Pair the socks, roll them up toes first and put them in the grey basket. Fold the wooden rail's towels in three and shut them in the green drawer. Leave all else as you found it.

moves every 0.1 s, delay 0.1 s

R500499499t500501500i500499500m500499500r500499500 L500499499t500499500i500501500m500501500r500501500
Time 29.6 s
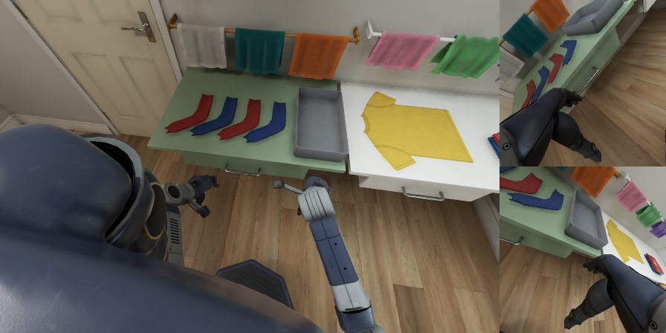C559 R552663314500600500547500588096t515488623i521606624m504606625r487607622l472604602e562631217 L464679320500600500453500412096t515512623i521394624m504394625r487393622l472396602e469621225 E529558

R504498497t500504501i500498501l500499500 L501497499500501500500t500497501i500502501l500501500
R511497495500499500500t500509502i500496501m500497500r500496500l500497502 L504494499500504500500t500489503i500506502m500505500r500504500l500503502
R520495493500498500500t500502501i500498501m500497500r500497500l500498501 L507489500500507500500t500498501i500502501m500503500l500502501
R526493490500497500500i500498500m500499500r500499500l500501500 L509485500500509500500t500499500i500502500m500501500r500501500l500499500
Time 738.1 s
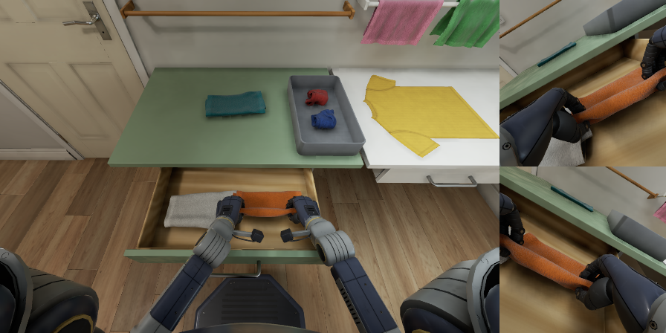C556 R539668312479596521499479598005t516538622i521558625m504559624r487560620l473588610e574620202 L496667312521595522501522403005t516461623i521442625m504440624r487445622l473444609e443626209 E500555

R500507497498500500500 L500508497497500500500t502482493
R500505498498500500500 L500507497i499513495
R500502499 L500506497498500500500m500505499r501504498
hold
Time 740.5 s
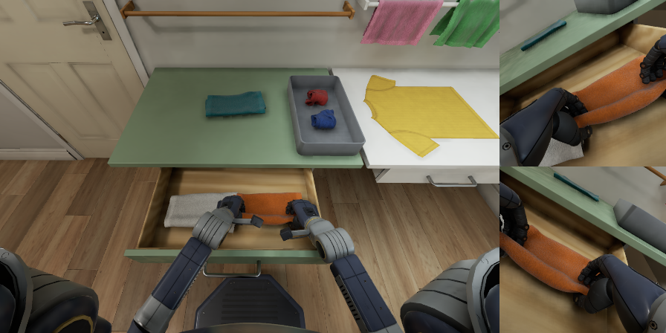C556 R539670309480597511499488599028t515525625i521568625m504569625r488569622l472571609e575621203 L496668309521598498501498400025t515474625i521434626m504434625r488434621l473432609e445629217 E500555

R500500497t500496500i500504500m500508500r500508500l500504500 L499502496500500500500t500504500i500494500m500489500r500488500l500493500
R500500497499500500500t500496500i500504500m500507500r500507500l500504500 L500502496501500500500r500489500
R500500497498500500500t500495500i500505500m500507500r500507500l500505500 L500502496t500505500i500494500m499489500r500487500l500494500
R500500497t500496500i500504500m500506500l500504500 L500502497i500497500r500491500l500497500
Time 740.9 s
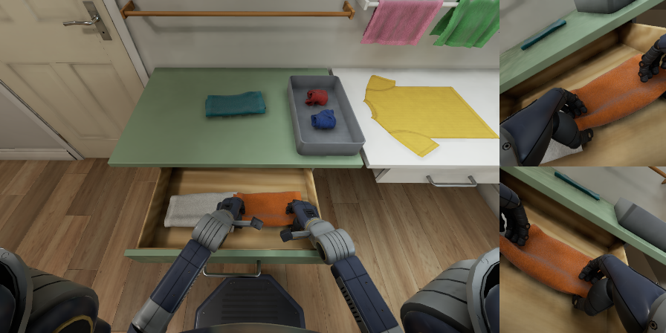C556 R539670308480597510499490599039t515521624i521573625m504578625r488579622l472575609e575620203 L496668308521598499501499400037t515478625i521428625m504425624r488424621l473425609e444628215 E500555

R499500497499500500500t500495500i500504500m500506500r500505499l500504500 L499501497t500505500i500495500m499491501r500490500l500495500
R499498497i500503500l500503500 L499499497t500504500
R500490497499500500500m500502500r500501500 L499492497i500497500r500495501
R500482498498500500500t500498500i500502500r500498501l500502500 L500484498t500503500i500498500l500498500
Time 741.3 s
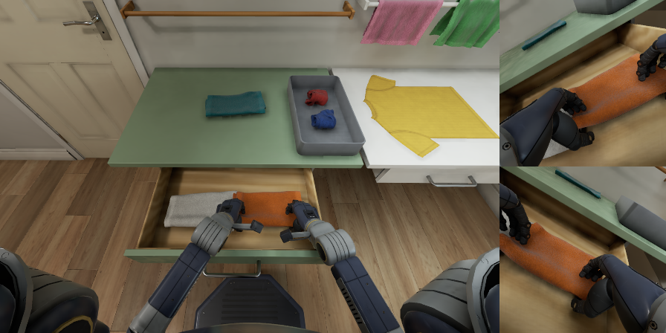C556 R538669306480598508499491600049t515516624i521577625m504583625r488584621l472580609e575620202 L496668306521598500501499400048t515483625i521423625m504416625r488415621l473420609e444628214 E500555

R500479499m500497500r500496501 L500480499m500501500r500500501
R499480500t500498500i500502500r500497500l500502500 L500480500i500498500m500503500r500504500l500498500
R499481500m500497500 L500481501501500500500m501504500r500506500
R500481501i500502500m500499500r500501500l500502500 L500482502502500500500t500502500i500498500r499504500l500499500
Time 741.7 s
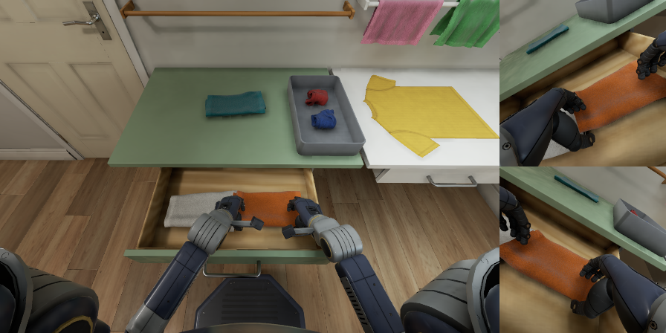C556 R538660306480598507499493600051t514514624i521580625m504581625r488581621l472582609e575621203 L496659306521598499501499400052t515486625i521421625m503417625r488415622l473418609e444629216 E500555

R500481503r500501500 L500483502502500500500l500499500
R499481504t501498500m500501500r500502500 L500483502502500500500i500498500l500499500
R499481504i500501500r500501500 L500483504502500500500l500499500
R500481505i500502500m500502500r500501500l500501500 L499484505502500500500t501502500m500499500r500499500l500499500
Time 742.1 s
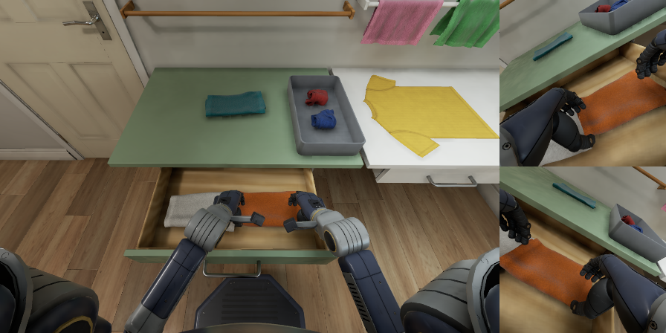C556 R538653307480598507499493600053t515513624i521581625m504581625r488582621l472584609e573622205 L496652307521598502501502400053t514487625i521419625m504418625r487418622l473416609e445629217 E500555

R500483506t500499500i500501500 L499485505502500500500l500499500
R500485505t500499500i500501500r500501500l501501500 L500487506i500499500l500499500
R500487504 L500490505501500500500m500499500
R500490504 L500492503
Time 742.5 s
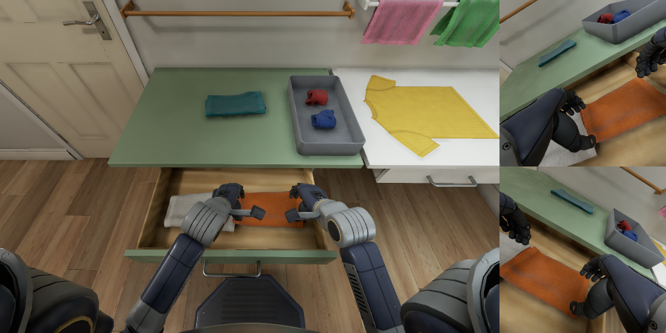C556 R538644310480598507499493600056t515511624i521582625m504583625r488583621l472585609e570626211 L496645310521598505501505400056t515489625i521418625m504418625r487417622l473415609e446631222 E500555

L499496501501500500500
hold
hold
hold
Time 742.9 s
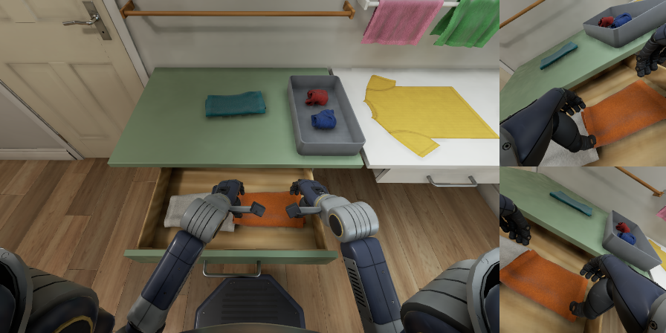C556 R539643311480598507499493600056t515511624i521583625m504583625r488583621l473585609e569627213 L496644311521598506501506400057t515489625i521417625m504417625r487417622l473415609e446631223 E500555

B504501500
B512503499
L500500501 B520504498
B519504499
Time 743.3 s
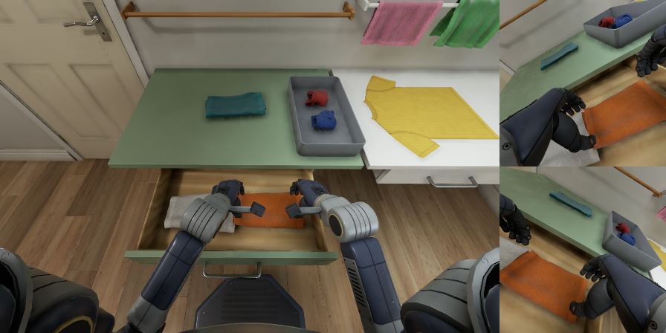C556 R538643311480598507499493600056t515511624i521583625m504583625r488583621l473585609e568627215 L496644311521598506501506400057t515489625i521417625m504417625r487417622l473415609e446631226 E500555

hold
hold
hold
hold
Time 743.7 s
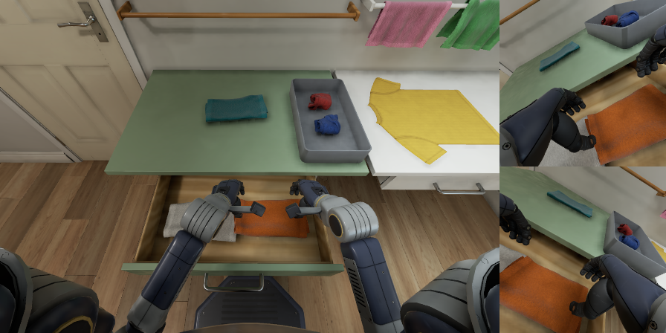C556 R539643310480598506499493600056t515511624i521583625m504583625r488583621l473585609e569626211 L496644310521598506501505400057t515489625i521417625m504417625r487417622l473415609e446631222 E500555

hold
hold
hold
hold
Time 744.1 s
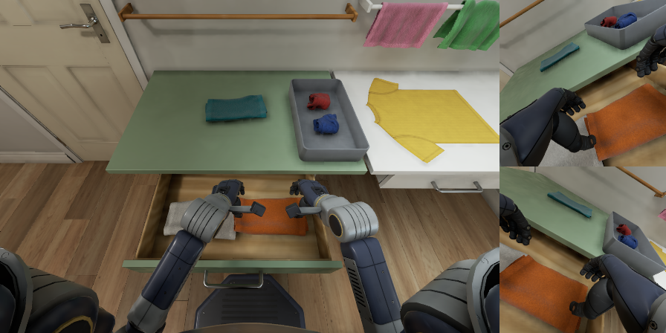C556 R538643311480598507499493600056t515511624i521583625m504583625r488583621l473585609e569627212 L496644311521598506501506400057t515489625i521417625m504417625r487417622l473415609e446631223 E500555

hold
R498495502t500499500i500501500m500501500r500501500l500501500 L498495501t500501500i500499500m500499500r500499500l500499500
R496491506t500498500i500502500m500502500r500502500l500502500 L496490505t500502500i500498500m500498500r500497500l500498500
R494487509t500498500 L493485509
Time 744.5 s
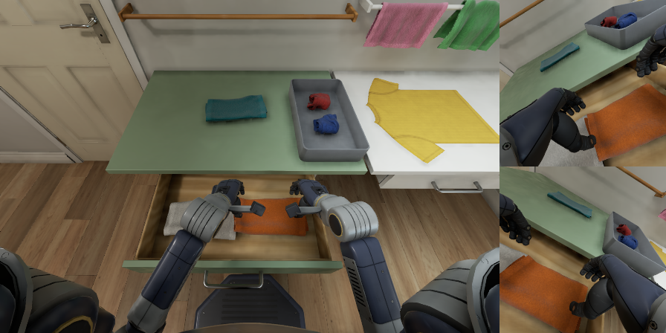C556 R538641312480598507499493600057t515511624i521583625m504583625r487584621l473586609e568628216 L496643312521598506501506400058t515489625i521417625m504417625r487417622l473414609e447631225 E500555

R492484512t500497500i500503500m500503500r500503500 L492482512t500503500i500497500m500497500r500497500l500498500
R491483515l500501500 L491481514501500500500m500498500
R491484516t500497500i500503500m500503500r500503500 L490483515t500503500i500497500m500497500r500497500l500498500
R490487517499500501500 L489486516
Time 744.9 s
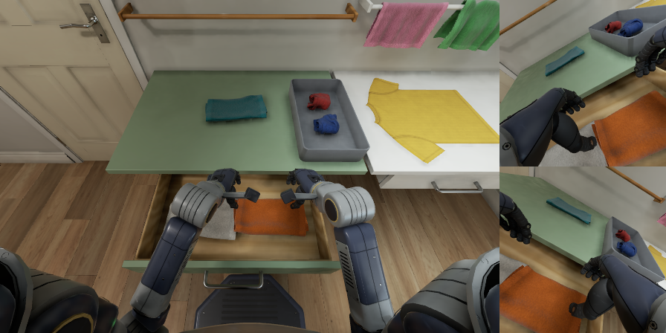C556 R535636317480598507499493600063t515508624i521586625m504586625r487586621l473587609e563631225 L492636316521598506501506400063t515492625i522414625m504414625r487414622l473411609e449632231 E500555

R489490518t500497500i500503500m500503500r500503500l500504499 L489490518t500503500i499497500m500497500r501497500l500498499
R489493519 L489492519
R489494520t500497500i500503500m500503500r500503500l500504499 L489493520499500500500t500503500i500497500m500497500r500497500l499496499
R488494521500500500500 L488494521
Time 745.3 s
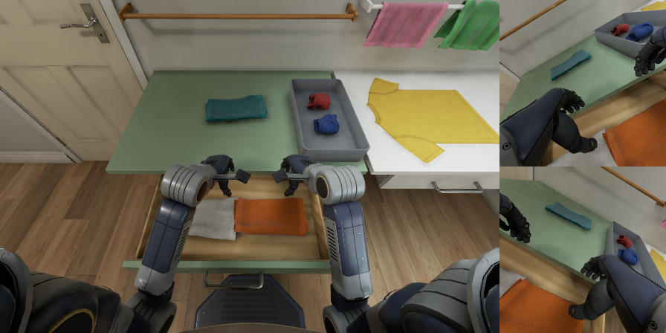C556 R530631326479598506499494600069t515505624i521589625m504589625r487590621l472591608e554632240 L487631325521598506501506400069t515495625i521411625m504411625r488410622l473412609e452632243 E500555

R488494522499500500500t500497500i500503500m500503500r500503500l500502499 L488494522t500503500i500497500m500497500r500497500l499494498
R487494522 L487495523
R487495523t500496500i500503500m500503500r500503500l500503499 L487495523t500503500i500497500m500497500r500497500l500496499
R487496523500500500500 L487496524499500500500r500498500
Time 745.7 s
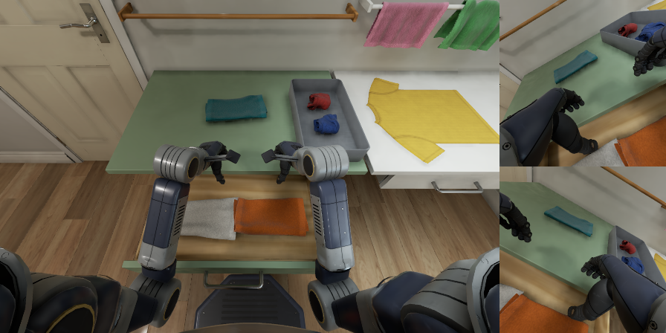C556 R525629335479598504499495600074t515502624i521592625m504592625r487593621l473591608e549631249 L482629334521598505501505400075t515498625i521408625m504408625r488407622l472406608e452631250 E500555

R488496523t500497500i500503500m500503500r500503500l499505498 L489496524t500503500i500497500m500497500r500497500l500498499
R489496524499500500500t500498500 L489496525
R489496524t500497500i500503500m500503500r500503500l500503499 L489496525t500503500i500497500m500497500r500497500l500496498
R489496525t500498500 L489497524500499500500
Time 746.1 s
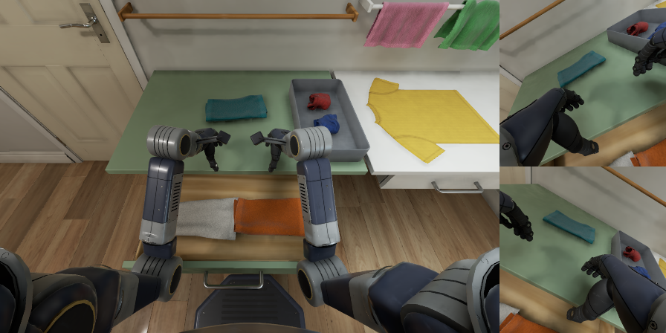C556 R519627345479598503499497600081t515499624i521595625m504595625r487596622l472595607e544628260 L477627345521598504500504400081t515501625i521405625m504405625r488404622l473406607e452629260 E500555

R490497525500500500500t500497500i500503500m500503500r500503500l500503499 L490497524t500503500i500498500m500497500r500497500l499495498
R491498524 L492497524499500500500
R492498524t500498500i500502500m500503500r500502500l500502499 L492498524t500503500i500498500m500498500r500498500l499496498
R494499524500500500500 L493499523
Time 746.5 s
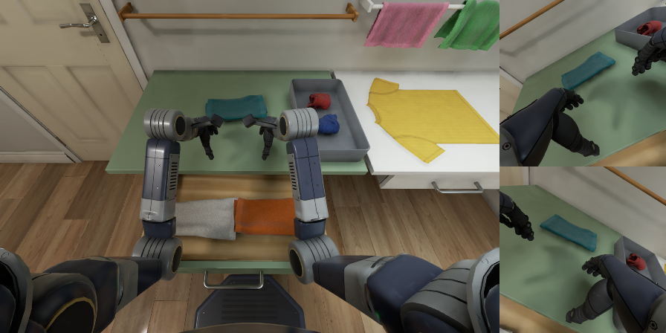C556 R515626357479598502499498600088t515495624i521599625m504598625r487599622l472598606e540624269 L472626357521598502501502400087t515504625i521402625m504402625r488401622l472402606e452625269 E500555

R495499524t500498500i500502500m500502500r500502500l500503499 L494499522t500502500i500498500m500498500r500498500l500498499
R495499525i500501500 L495499522
R495500525t500498500i500501500m500502500r500502500l500502499 L496500522t500501500i500498500m500498500r500498500l499496498
R496501526i500501500 L496501523
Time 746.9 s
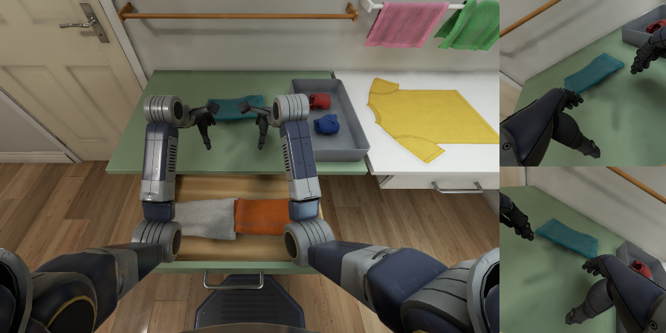C556 R511626370479598501499498600093t515493624i521601625m504601625r487601622l472600604e537617279 L469626368521598502501502400093t515507625i521399625m504400625r487399622l472400605e451620278 E500555

R496501526t500499500i500502500m500502500r500502500 L496501522t500502500i500498500m500498500r500498500l500498499
R496501526 L496501522
R497502526t500498500i500501500m500502500r500502500l500501499 L496502522t500502500i500499500m500498500r500498500l500498499
R497502526 L497502522m500498500
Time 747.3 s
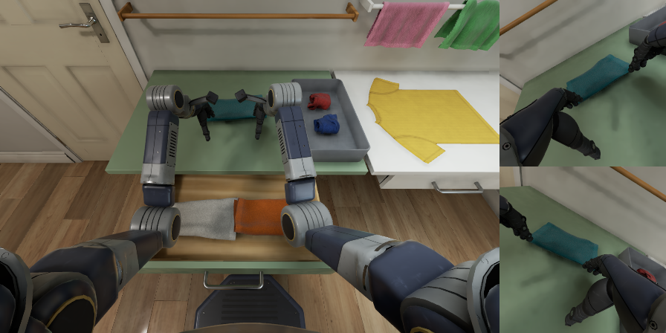C556 R510627380480598501499498600096t515491624i521603625m504603625r487603622l472602604e536612285 L467627377521598502501502400096t515509624i521397625m504398625r487397622l472399604e450617283 E500555

R497503525t500498499i500501499m500502500r500502500l500502499 L497503521t500502500i500499500m500498500r500498500l500498499
R498503524 L498503520
R499504523i500502499r500502500 L499504520t500502500i500499500m500498500r500498500
R500507522 L500507520m500499500
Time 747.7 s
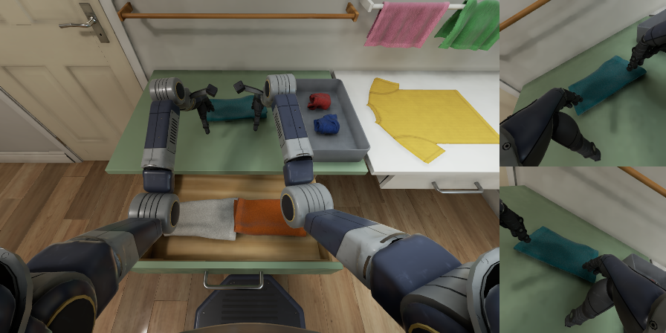C556 R508629393479598501499498600096t515490623i521601626m504605625r487605622l472603603e535602294 L466629388521598502501502400096t515511623i521397625m504396625r487395622l472396603e450610291 E500555

R500510521 L500510519
R500514514 L500514514
R501516507500500500500 L500516508500500500500i500499500
R500516502 L501515503
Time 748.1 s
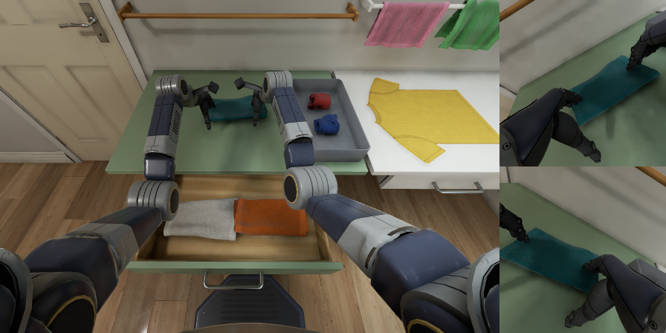C556 R508635401480598501499499600096t515489623i521601626m504605625r487606622l472603603e536596298 L465635396521598502501502400096t515512623i521396625m504395625r487394622l472396603e450606294 E500555

R500511500 L501511500
R501506498 L500507498
Rm500501500
Rr500499500 L500501499499500501500r500501500
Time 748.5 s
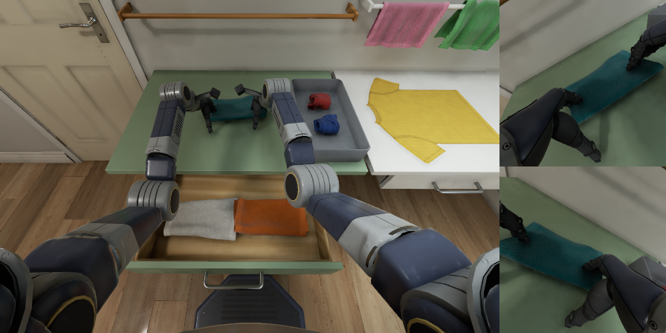C556 R508639402480598501499498600096t515489623i521601626m504605625r487606622l472603603e537597299 L465639397521598502501502400096t515512623i521396625m504394625r487394622l472396603e450607294 E500555

L501501499
hold
hold
Rr500499500 Lr500501500
hold
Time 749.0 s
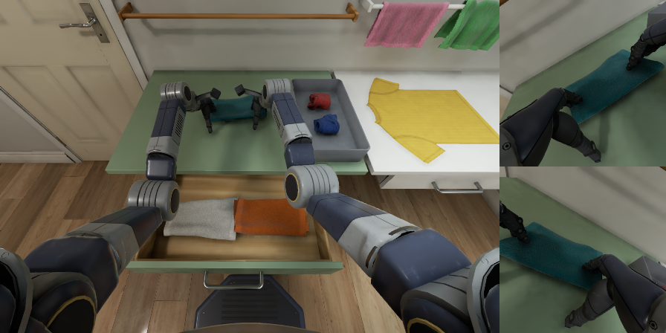C556 R508639402480598502499498600096t515489623i521601626m504605625r488606622l472603603e537597299 L465639397520598502501502400096t515512623i521396625m504394625r488394621l472396603e450606294 E500555

hold
hold
hold
hold
Rr500499501
Rm500501500
hold
hold
hold
hold
Lr500501500
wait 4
Lm499501500
hold
Rm499502500r500498500
Lr500501501
hold
hold
hold
Lm500501501
Rm500501500 Li500499500r500501500
R501501496 L501501496
R502501493498500500500i500503499m500500501r500497501 L502501493t500499501i500501500m500502500r500502500l500501500
R503502489m500499500 L503501489i500501500m500503500
R504502485t501501501i500502500m499497501r500496501l500499501 L504501485498500499500t500498500m500504500r500503500l500501501
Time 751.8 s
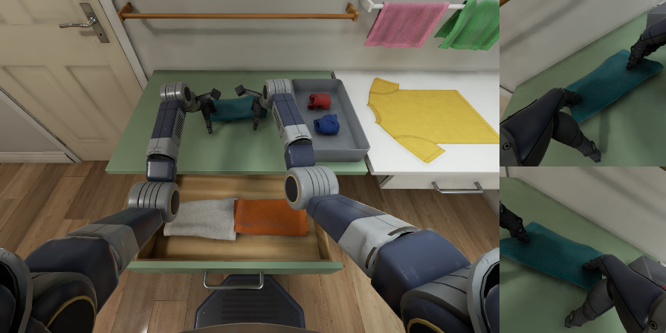C556 R508639401480598501499498600096t515489623i521601626m504607625r488606621l472603603e537598298 L466639396520598502501502400096t515511623i521396625m504394625r487395622l472397603e451607293 E500555

R504501482498501501500m499496500 L504501483t500499500m500504500l500502502
R504501482t500502501i499500500m499495500r500495500 L505501483498500500500t500499501i500501501m500505501r500503500
R504502482498500500500i500499500e497511490 L505501483l500501500
R504502482t500502500m500496500 L505501483498500500500t500498501i500502501m500505501r500503500l499499500
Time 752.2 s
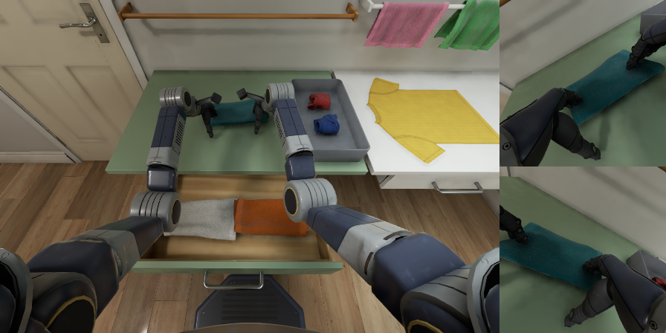C556 R510639395479598501499499600096t515490624i521603625m504604625r488603622l472602603e537604293 L467639390521598501501501400096t515509624i521397625m504397625r488397622l473400604e451612289 E500555

R504502482497500500500t500502500m500498500r500499500l500499501 L505501482l499498499
R505501482t500501500m500499500r500498500 L505501482498500500500t500498500i500502500m500504500l499499499
R505501482t500501500i500499500m500498500r500499500l500498501 L505501483t500496501i500502500m500501500r500504500l500503501
R504502482t500502500m500499500r500498500l500498501 L505501484498500500500t500499500i500500499m500501500r500501500l500499500
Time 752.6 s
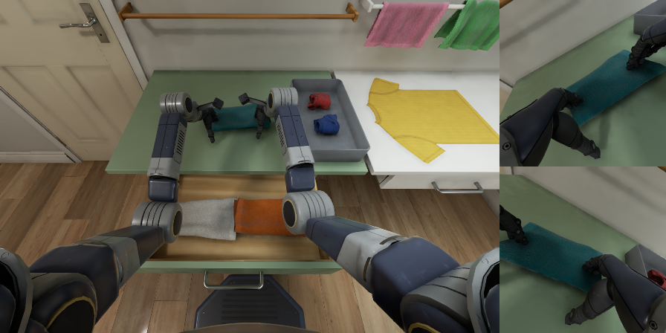C556 R512638387479598499499501600094t515493624i521601625m504602625r488601621l472600604e537611287 L469639382521598500501500400092t515507625i521400626m504400625r488400622l472400604e452617283 E500555

R504502482498500500500i500498500m500497500 L505501484t500497500i500501500m500501500r500505500l500503502
R504501482i500499500m500498500r500497500 L505501484t500493501i500503501m500503500r500504500
R505501482i500499500m500497501r499498501 L505501484t500499500i500502500m500501500r500503500l500501500
R505502482t500502500r499497501l499500500 L505501484t500496501i500504501m500502501r500503500l500503501
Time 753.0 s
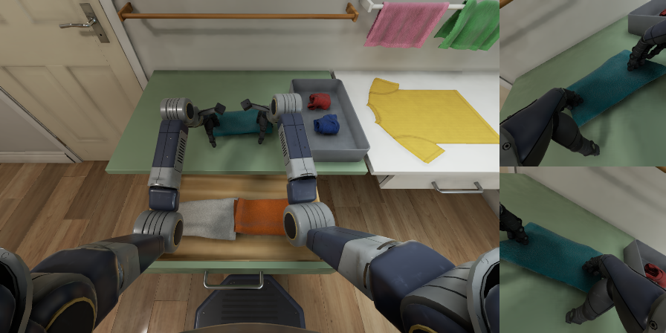C556 R513638381479598499499501600090t515495624i521599625m504600625r488600621l472598606e537615282 L471638376521598500502499400085t515501625i521401626m504400625r488404621l472403606e452620279 E500555

R504502482t500501500i500498500m500497501r500498501l500501500 L505501484498500500500t500503499i500499499m500501500r500501500l500501500
R504501482498500500500t500502500i500498500m500496500r500497500l500501500 L505501484t500497500i500501500m500503500r500502500l499500500
R504501482t500505501i500498500m500499500r500494500l500498501 L505501484t500502500i500499500m500501500l499497499
R504502482t500502500i500498500m499497500r500498500l500499501 L505501484t500493501i500504501m500503501r500502500l499498499
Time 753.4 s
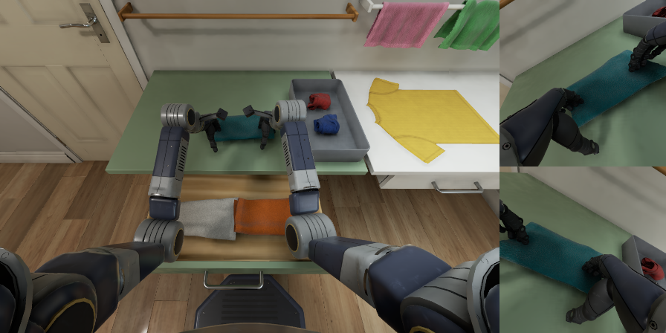C556 R515638374479598498499502600086t515497624i521597625m505598625r488598622l472598606e539619277 L473638370521598499502498400084t515501625i521403626m504401625r488405621l473407608e452623274 E500555

R504502482i500499500 L505501484t500501500i499500500m500501501
R505501482i500499500m500497500r500499500 L504501484t500493500i500504500m500504500
R505501482498500500500i500499500m500497500l500501500 L504501485t500505499i500498500m500501500
R505501483t500501500i500498500m500496500r500498500 L505501485498500500500t500493500i500504500m500504500
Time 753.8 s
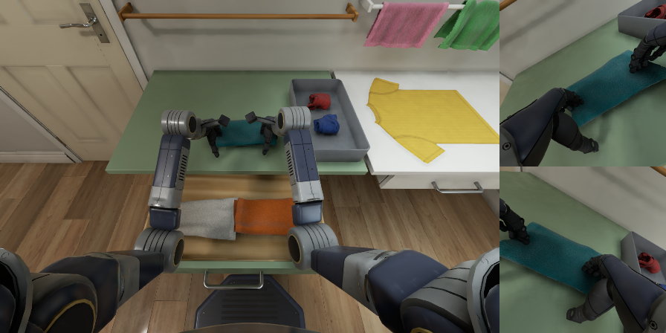C556 R517638367479598498499502600083t515498624i521595625m504597625r488596621l472595607e540622272 L475638364521598499502498400079t515497626i521405626m504402625r488406621l472406607e453625270 E500555

R504501483t500505500m500499500r500495500l500497501 L505500485t500503499i500500499r500499500l500499500
R504501482498500501500t500502500i500498500m500497500r500498500l500499500 L505501485t500498500i500501500m500502500r500501500l500500501
R504501482t500504500i500498500r500494500l500496502 L505501486t500488500i500506501m500506500r500503500l500503501
R504501482t499500500m500497500r500499500l500501500 L505501486t500503499i500499500m500501500r500502500l500502501
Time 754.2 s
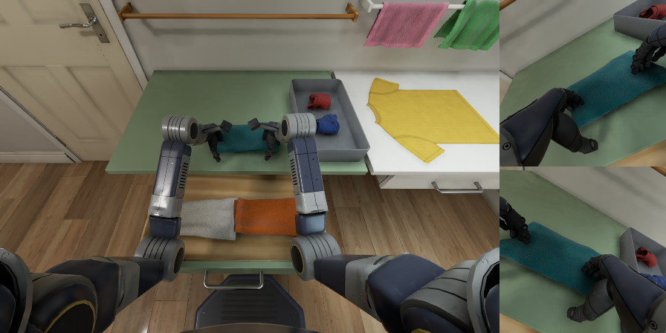C556 R519638360479598497499503600078t515501624i521593625m504595625r488594621l472594607e542625267 L477638358521598498502498400078t515497625i521406626m504403625r488406621l472405607e453627266 E500555

R504501483m499497501 L504501486t500497500i500503500m500503501r500503501l500502501
R504501484t500499500m499497501l500501500 L504500487498501500500t500507499i500497499m500503500r500500501l500499500
R503501487r499500501 L504500490t500500499m500502501r500502500l500501500
R502501490m500497500 L503501492t500495500i500501500m500503500l500501500
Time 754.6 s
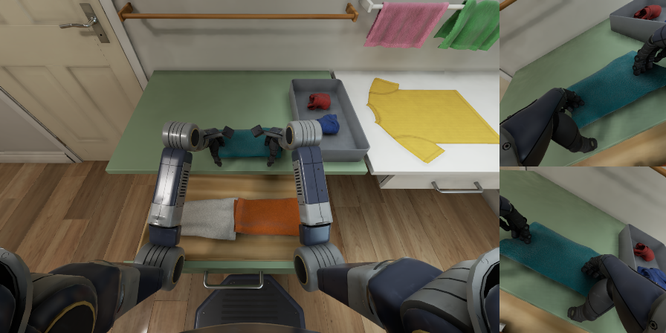C556 R520638354479598497499503600076t515502624i521592625m504593625r488593621l472594608e544627263 L478638353521598497501497400074t515495625i521407626m504405625r488408622l472407608e453628263 E500555

Rm500497500 Lt500502500i500502500r500499500l500499500
L501501497t500504500m499504500r499498500l500499500
Rm500497500
Ll501500500
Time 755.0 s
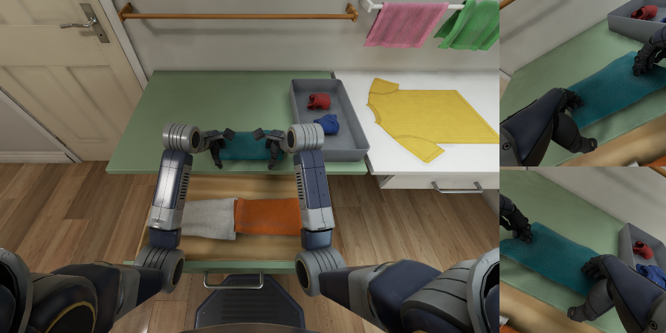C556 R521638352479598497499503600076t515502624i521592625m504592625r487593622l472594608e544627262 L479638352521598497501496400074t515496625i521408626m504406625r488408622l472406608e453628262 E500555

R501501497 Lm500503500r500499500
R501501495r500499499 L500501497m500504500
R502502494498500499500 L501501495
R502502492 L501501492r500499500l499500500
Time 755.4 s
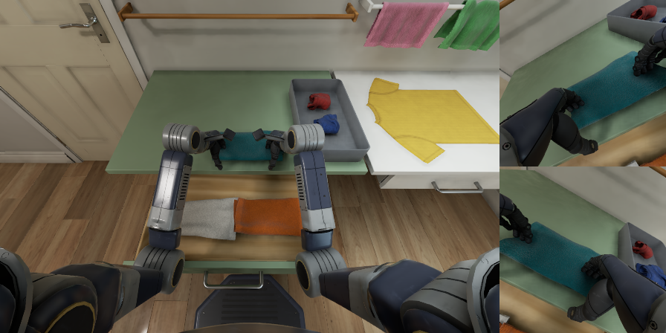C556 R521638351479598496499504600075t515502624i521592625m504591625r487592621l472594608e544628262 L479638351521598497501496400075t515498624i521409626m504408625r487407621l473407608e453628262 E500555

R503501490 L502501490500500500500
R503502489501500500500 L502501490501500500500
R502503489503500500500r500501501 L502501490503500500500m500503501
R502503489505500500500 L502502490505500500500
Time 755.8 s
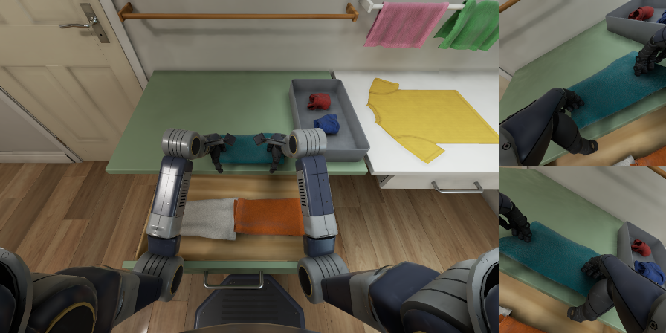C556 R522638348480598498499502600075t515502624i521592625m504591625r487592621l472594608e545629259 L479638348521598499501498400074t515498624i521409626m504408625r487407621l473408608e453629259 E500555

R502504489507500500500 L501503491507500500500
R501505490507500500500m500499500 L501504491508500500500
R501505491508500500500 L502505491509500500500
R501505491508500500500 L502505491509500500500
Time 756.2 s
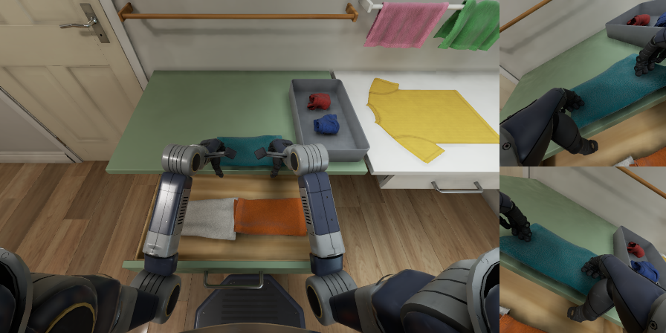C556 R522640345480597511499489599075t515502624i521592625m504592625r488593622l472594608e551632248 L480640345521597512502512401074t515498624i521409626m504409626r487407621l472408608e452632247 E500555

R501505491508500500500r500499500 L502505492508500500500
R501506492508500500500 L501505493508500500500
R501506493508500500500t500501500r500497500l500498501 L501505493508500500500t500499500i500501500m500502500r500502500l500499500
R501505493508500500500t500506500i500497500r500494500l500495502 L501505493508500500500t500496500m500501499r500506500l500503501
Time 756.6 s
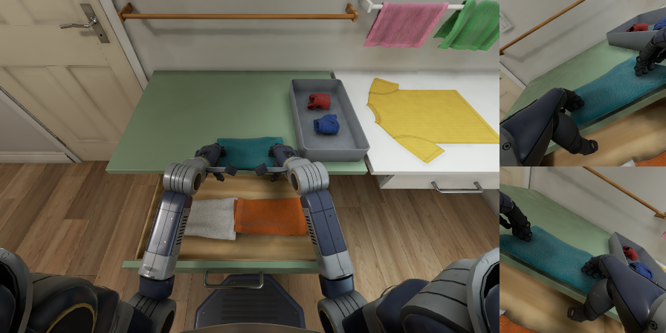C556 R523641343480595522499477597076t515502624i521592625m504592625r488593622l472594608e555632240 L480641343521595523502523403074t515498624i521409626m504408626r487407621l473408608e451632239 E500555

R501505493507500500500t500503500i500498500m500497500r500498500l500499500 L502505494508501500500t500498500m500502500r500503500l500501500
R501505494507500500500t500504500i500498500m500498500r500495500l500496501 L501504495508500500500t500496500i500501500r500505500l500503501
R502504495508500500500t500510500i500494500m500496500r500494500l500497500 L501504495508500500500t500490500i500506500m500504500r500504500l500503500
R502504495508500500500t500501500i500499500m500499500r500495500l500500499 L501504496508500500500t500498500i500504500m500505500r500502500l500501500
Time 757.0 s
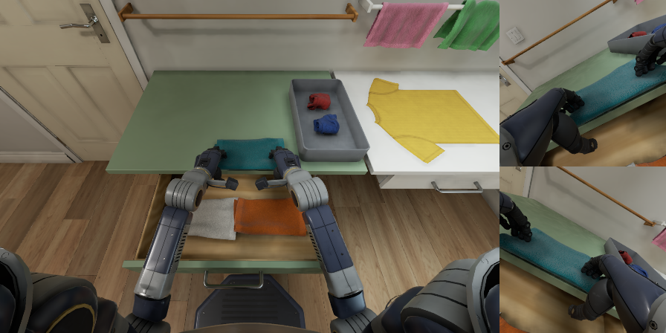C556 R523643341480591535499464593067t515508624i521589625m504591625r488589622l473585610e561632230 L481643341520591536501537407068t515492625i521410626m504409625r487412621l473411609e450632227 E500555

R501504495508500500500t500507500i500496500m500497500r500495500l500501499 L501503496509500500500t500498500i500501500m500502500r500503500l500502500
R501504496508500500500t500498500m500497500r500498500l499504499 L501503496509500500500t500491500i500505500m500504500r500505500l500503500
R501504496508500500500t500503500i500498500m500499500r500495500l499501499 L501503496508500500500t500498500i500504500m500505500
R502503496508500500500t500510499i500495500m500497500r500495500l499500499 L501503496508500500500i500504500m500505500
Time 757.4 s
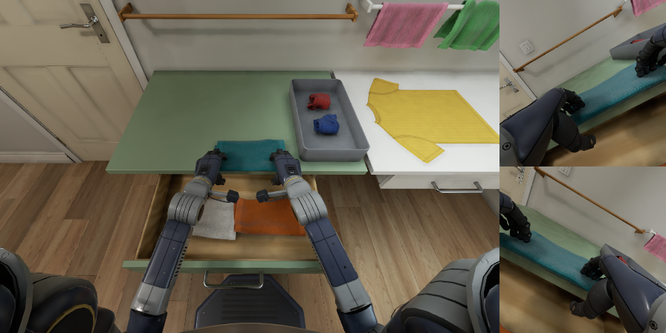C556 R524644341479586547499452588061t515511624i521586625m504588625r488587622l473585610e565630224 L481644340520585548501549413056t515485625i521415626m504413625r487416621l473415609e449630220 E500555

R501502496508500500500t500503500m500495500l500501499 L501502497508500500500t500501500i500504500m500505500r500504500l500503500
R501502497508500500500i500495500r500495500l499503498 L501501497508500500500i500504500m500505500
R501502497508500500500t500499500i500495500m500495500r500495500l499501498 L500501497508500500500t500496500i500505500m500505500r500505500l500504500
R501501497507501500500t500501500i500495500m500495500r500495500l499498498 L500501498507500500500i500505500m500505500
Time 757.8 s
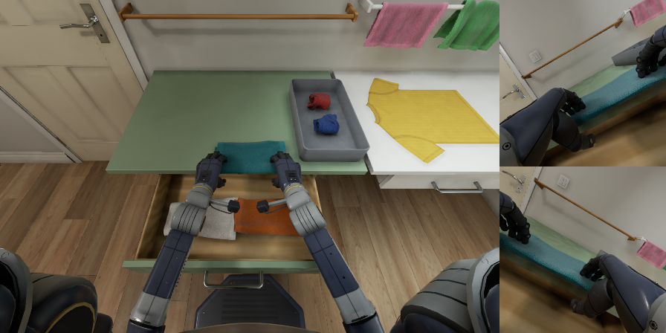C556 R524644340479579557499441581052t515515624i521581625m504584625r488583622l473583611e567629219 L481644340520579558501559420053t515486625i521419626m504417625r487419621l473418609e450629214 E500555

R501501498507500501500t500504500i500495500m500495500r500495500l500496498 L501501498507500500500t500496500i500505500m500505500r500505500l499504500
R501501498507500501500i500496500m500495500r500495500l500499499 L500501497507500500500t500496500i500505500m500505500
R500501497507500500500t500504500i500495500m500495500r500495500l500496500 L500501497507500500500t500496500i500506500m500505500r500505500l500505500
R499500497505500500500t500503500i500495500m500495500r500495500l500496500 L501500497505500499500t500496500m500505500r500504500l500503500
